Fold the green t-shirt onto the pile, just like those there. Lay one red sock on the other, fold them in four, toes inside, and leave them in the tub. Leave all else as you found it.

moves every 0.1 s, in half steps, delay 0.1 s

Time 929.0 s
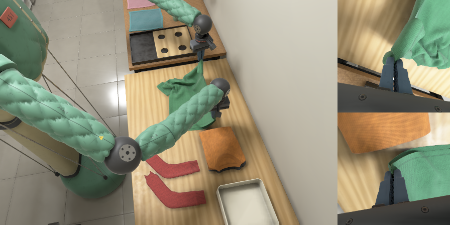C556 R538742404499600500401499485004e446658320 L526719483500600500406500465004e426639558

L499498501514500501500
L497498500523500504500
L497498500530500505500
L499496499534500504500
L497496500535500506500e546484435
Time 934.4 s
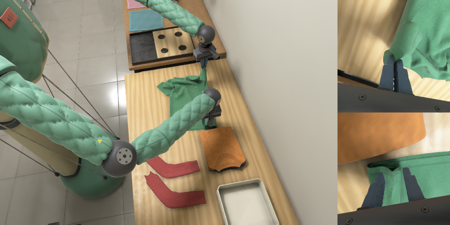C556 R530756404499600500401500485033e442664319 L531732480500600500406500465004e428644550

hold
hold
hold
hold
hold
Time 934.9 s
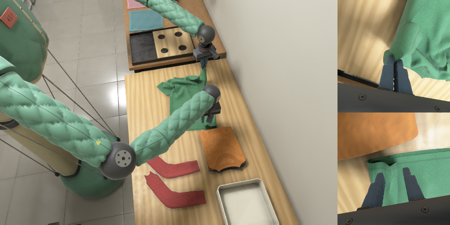C556 R529752404499600500401499485033e442663317 L531732480500600500406500465004e428644550

hold
R490492510 L497496500500500503500
R482490519 L499498501498500504500
R476486530 L499498501498500507500
R472482540 L499496501498500507500
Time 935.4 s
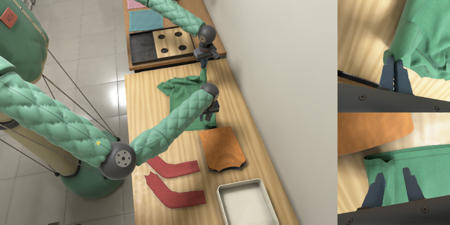C556 R527751407499600500401500485033e442664318 L531732481498600499406498465004e429644550

R463480551 L501496501498500510500
R455480561e510506534 L503496503498502513500
R452480572 L503496500498502513500
R453480576 L501496501498500513500
R455486577 L500498503498500515500
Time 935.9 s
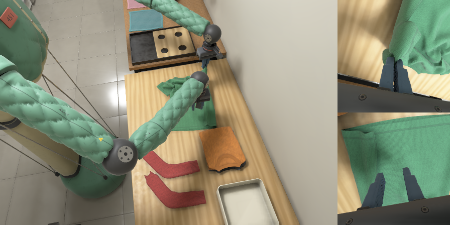C556 R517746423500600500401500485033e442665321 L532732481487599498407488465004e431644545

R459490579 L499496501498500515500
R463494578 L499496501500500511500
R466496581 L500496500498500507500
R466498581 L500496500500500506500
R466500584 L500496503500500506500
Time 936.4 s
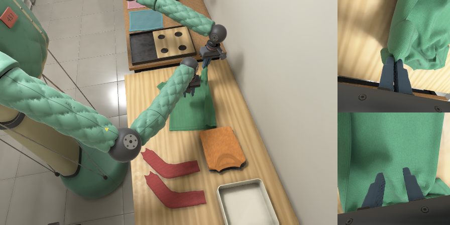C556 R507745444499600500401500485033e444669334 L532732481477597496409477466004e434644539

R467502582e510510575 L499496501500500506500
R467502585e508508580 L500496500498500507500
R473504582e505510582 L500496500498500507500
R473508585e504510586 L499496499500500506500
R477510578 L497496500500500506500
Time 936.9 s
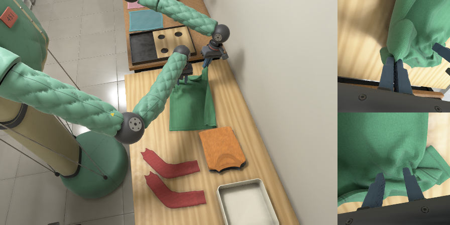C556 R499747467499600500401499485033e445672352 L533732481471596495411471466004e436644535

R479508574 L499494499500500506500
R483508564 L499496499498500504500
R487510553 L496498498498500504500
R490506539
R493504525 L497496497
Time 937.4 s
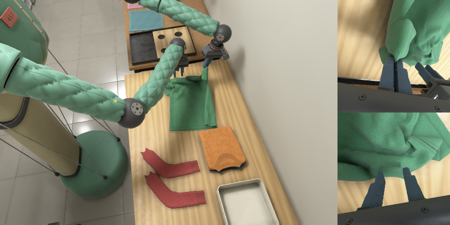C556 R495750485499600500401499485033e444674369 L533732482467594495412467466004e438644532

R495500513 L497496497501500501500
hold
hold
hold
hold
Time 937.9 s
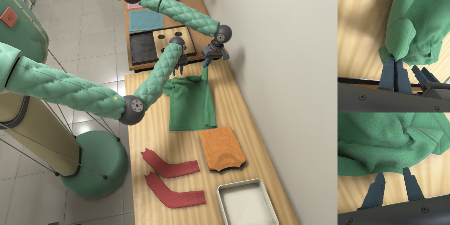C556 R494751487499600500401499485033e444675373 L533732482466594495412466466004e438644531

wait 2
R499498499
R499506501
R500516506
R498526510
R497534508
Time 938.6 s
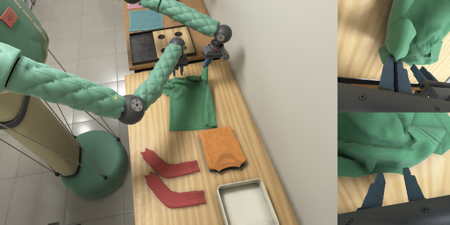C556 R494753488499600500401499485033e443675374 L533732482466594495412466466004e438644532

R497538503
R497538500
R497530500
R499522499
R500510497
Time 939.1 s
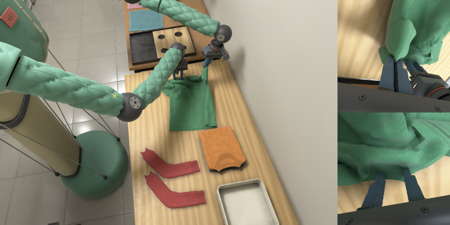C556 R494763490499600500401499485033e441678379 L533732482466594495412466466004e438644532

hold
R497498497501500499497
R499498499500500500490
hold
R500498497500502500509
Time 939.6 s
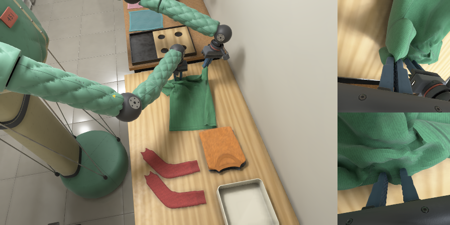C556 R494765490499600500401499485023e440678379 L533732482466594495412466466004e438644531

hold
hold
hold
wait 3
R497498503 L497496500
R497498508 L499496501
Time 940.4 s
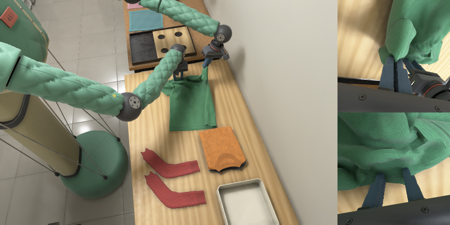C556 R494765490499600500401499486032e440678379 L533732482466594495412466466004e438644531

R497498517 L497496506
R498498524 L495496507e511494476
R496498528 L495496510
R496498531 L497494508
R497498530 L495496510
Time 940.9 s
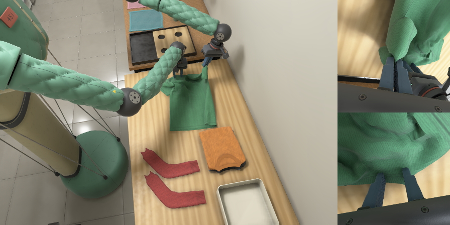C556 R494765496499600500401499486032e440678385 L533732484466594495412466466004e438643533

R497498530 L495496510
R498498527 L495498510
R497498530 L495496510
R496498528 L497496508
R496498525e498484548 L497496508
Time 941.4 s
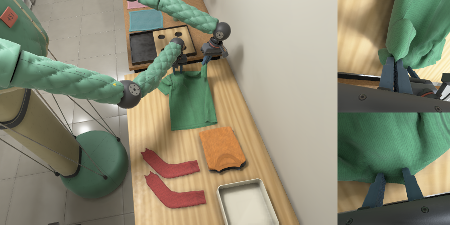C556 R494765504499600500401499486032e439676393 L532732487466594495412466466004e437643535

R496498520 L496496504
R498498513 L496496504
R497498506501500499500
R499498501
hold
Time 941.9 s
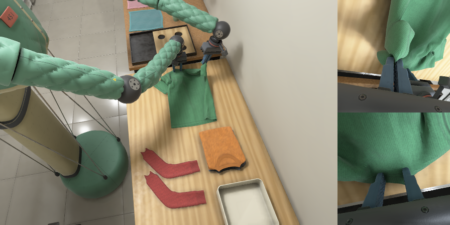C556 R494765508499600500401500486032e439675398 L532732489466594495412466466004e436643536

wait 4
L497496497
L500498497
R500498500 L504500499500500497500
R501498501 L510502505502500493500
R504498502 L517506509502500490500
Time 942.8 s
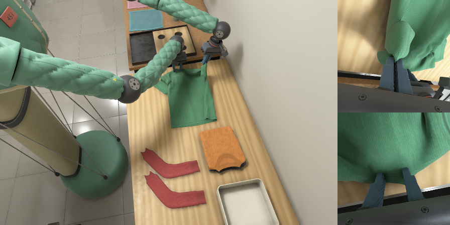C556 R494765508499600500401499485032e439675399 L533733489467594495412468466004e437643536

R506498503 L522508509502500487500
R508498503 L525510509501500486500
R508498503 L525510509502500485500
R508498503 L526510511502500485500
R507498502 L526510511503500486500
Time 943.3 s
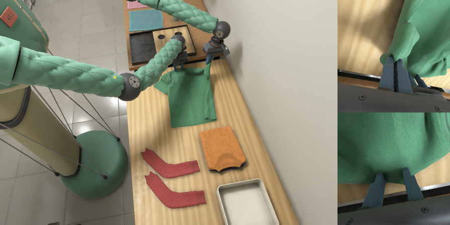C556 R496765510499600500401499486032e439674401 L539736492477597496409478466004e437643536

R507498502 L526510511503500486500
R508498503 L525510509502500485500
R508498503 L522508509501500486500
R506498503 L519506509502500487500
R503498500 L514504506503500492500
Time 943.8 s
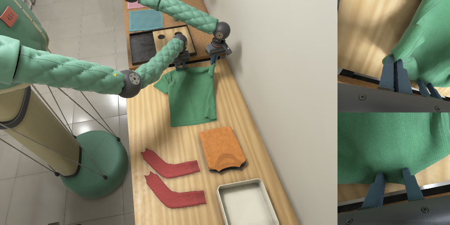C556 R499765511499600500401499486032e439672404 L547740495491600498407491465004e436644535

R501498499 L508500503503500494500
hold
hold
L497496497499500499500
hold
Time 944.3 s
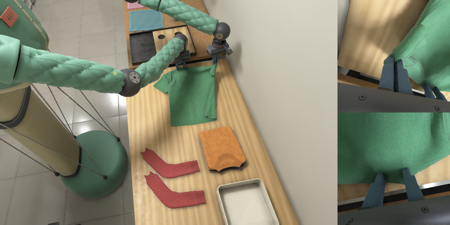C556 R499765511499600500401499486032e439672405 L549741496494600500406495465004e437644534

hold
hold
hold
hold
R499484496
R499468493
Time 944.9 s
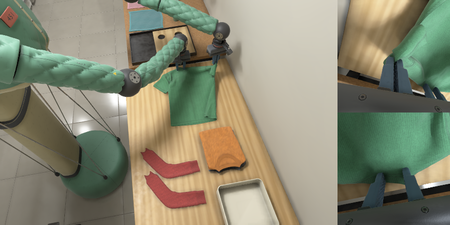C556 R499765511499600500401499486032e439672405 L549741496495600499406495465004e436644534

R499448490
R496438484
R498436474
R498436466
R499440455e523486460
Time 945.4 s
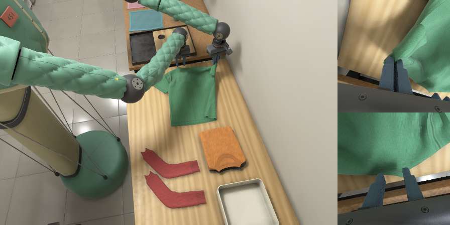C556 R499751507500600500401500486032e443671396 L549741496495600499406495465004e436644535

R499444446
R501450434
R497454423
R496462416
R496470419
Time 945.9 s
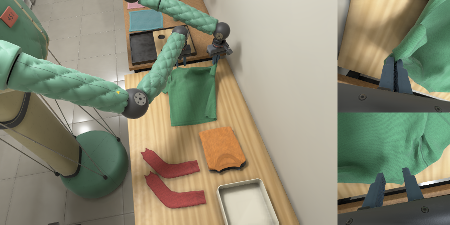C556 R499737490500600501401500486032e448670376 L549741496495600499406495465004e436644535

R498480433
R499486452
R500492476
R499496490
hold
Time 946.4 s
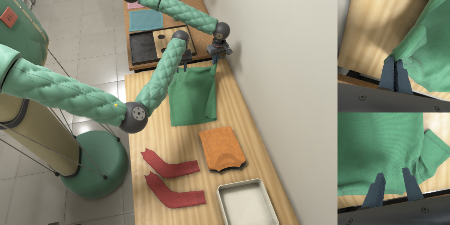C556 R499734477500600501401500486032e448670361 L549741496495600499406495465004e436644535

hold
R498498489
R495496477 L496494498501498499500
R493496463 L494494500501496499500
R492498453 L493494501500496497500
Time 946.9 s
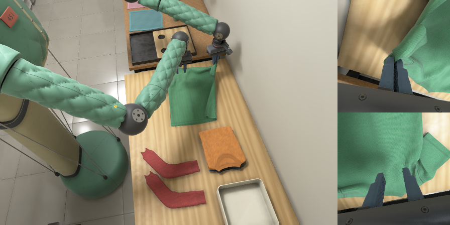C556 R499734475500600501401500486032e448670359 L549741496495600499407495464004e436644535

R488500440 L487494501500496497500e506500486
R486498432 L484494501500496497500
R485498424e494496440 L482492501502494496500
R486500420 L476496500502494496500
R486500417 L473496500500494497500
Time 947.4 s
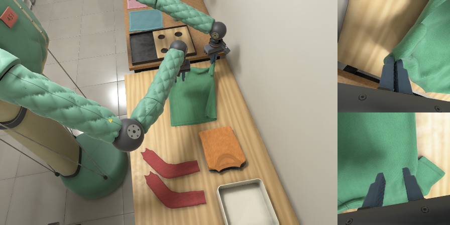C556 R496734457500600500401500486032e445670343 L545740497498600500408498460004e434644541

R486502417 L470496500500492497500
R485504416 L465500500500492497500
R483508417 L458506498500490500500
R483512414 L449514498500490500500
R482518416 L443520498500490500500e482516513
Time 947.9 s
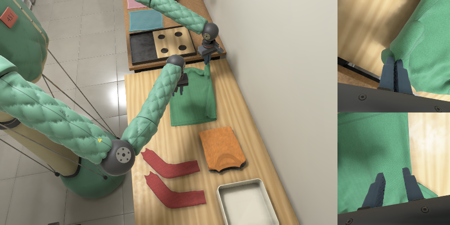C556 R492736435500600501401500486032e439669322 L536741497500600500412500453004e428646550

R483520423 L441524498500490500500
R486520432 L438528495500490500500
R485522443 L437534493500488500500
R486522456 L441536495500488500500
R490520466 L442540494499490501500
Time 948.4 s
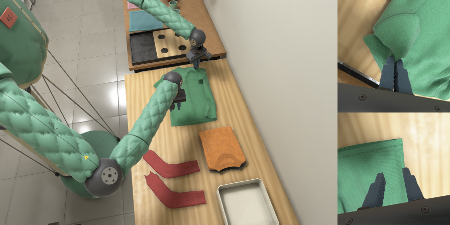C556 R488742416500600501401500486032e431668306 L520750496500600500417500444004e419650558

R491520470 L445540494499492501500
R491518478 L449538495500492500500
R492516486 L458532496500494500500e490518495
R495510491 L469524496500496500500e498512491
R496506493 L477518496500496500500
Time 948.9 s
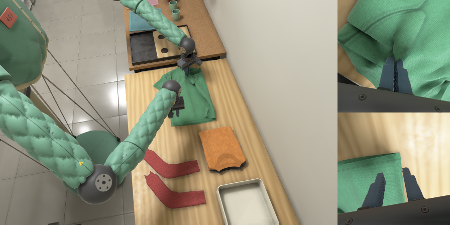C556 R486748410500600501401500486032e427668301 L508760495500600500421500439004e412656562

R497502497 L487508498
L494500500
hold
hold
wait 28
L492498497500500500528
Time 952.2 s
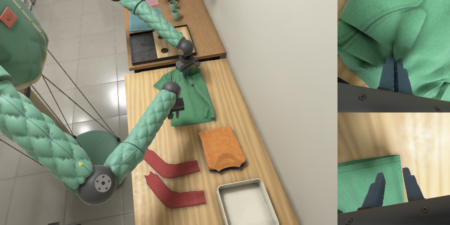C556 R486749409500600501401500486032e427668300 L506762494500600500422499438004e411657562

L488498492
L486496491
L486494491
L489490494
L493484495
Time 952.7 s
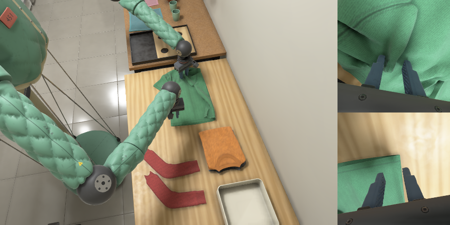C556 R486749409500600501401500486032e427668300 L503762492499600500422499438032e410657563

L496472498
L494460497
L493448495
L489444494
L483448499
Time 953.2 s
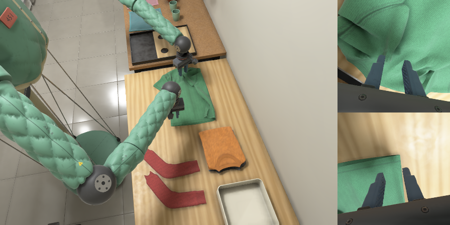C556 R486749409500600501401500486032e427668300 L502752491500600500422500438032e409655566

L479456506e498482515
L470452512e492478524
L464444514e486478529
L461438514e483478532
L461440514500500500500e486476529
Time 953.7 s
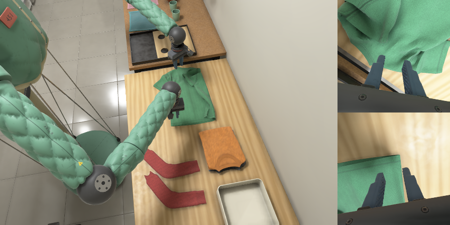C556 R486749409500600501401500486032e427668300 L495739493500600500422500438032e405648575

L467448511
L474462507
L486478505
hold
hold
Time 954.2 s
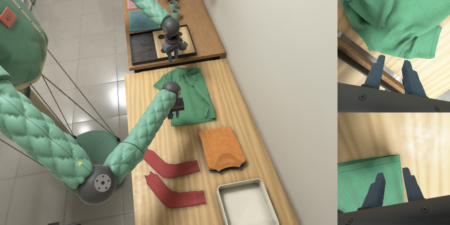C556 R486749410500600500401500486032e427668300 L488729496500600500422500438032e401643582

hold
L507500499500494500500
L516504499500488500500
L527510500500482500500
L537514499500478500500
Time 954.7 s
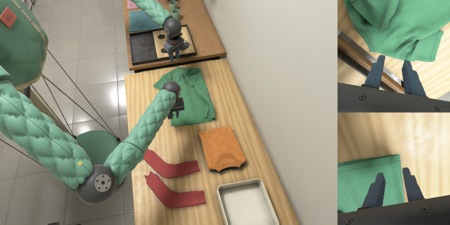C556 R486749410500600500401500486032e427668300 L491730496500600500426499433032e402644581

L545518499500472500500
L551520499501468499500
L552520501501468499500
L554520499500466500500
L554520502500466500500
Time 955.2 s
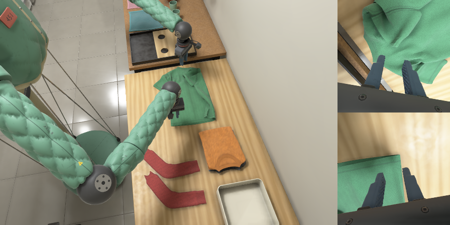C556 R486749410500600500401500486032e427668300 L505736496499600500447499415032e407648573

L552520501500468497500e537514449
L552520501500468497500
L552518501501468499500
L548518499500470500500
L541514500501474499500
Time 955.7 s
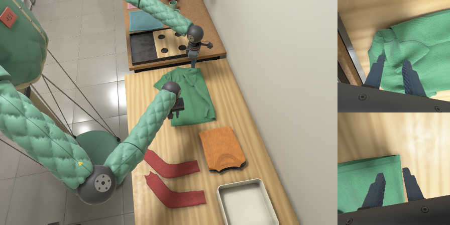C556 R486749409500600500401500486032e427668300 L520743496499600500475500403032e415652562

L530510503501480499500
L520506501499488499500
L510502502499492499500
hold
L499496501501500499500
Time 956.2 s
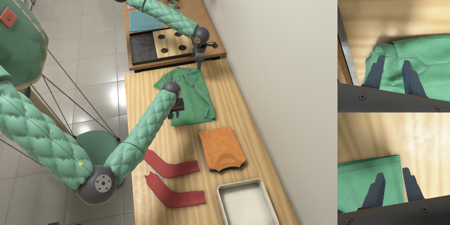C556 R486749409500600501401500486032e427668300 L526746496500600499489499401032e418654555

L499496501
L499498499500500500494
L497502497503496500500
L496508498506490500500
L496518498510484499500
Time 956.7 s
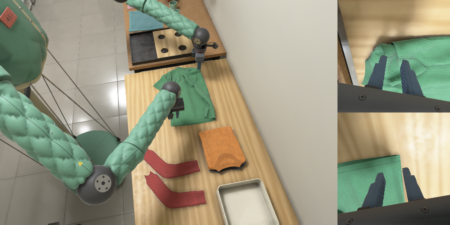C556 R486749409500600501401500486032e427668300 L526746496500600501491501400026e419655554

L494526500513478499500
L494530500514476501500
L494530500514478501500
L493532498511482500500e520512454
L494530503508488500500
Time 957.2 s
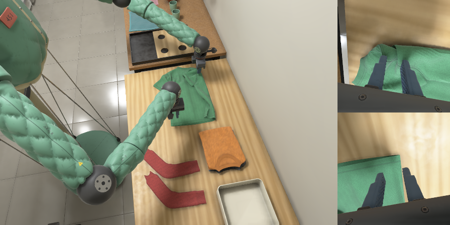C556 R486749409500600501401500486032e427668300 L525755496498599513511513401026e421658548

L496530501
L496530501
L497524503
L497514500
L497506500
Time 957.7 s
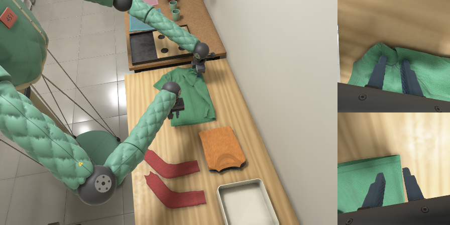C556 R486749409500600501401500486032e427668300 L525763496497599515514516402026e422660543

hold
hold
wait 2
L497492500497500500500
L497484500496500498500
L497478503493500498500
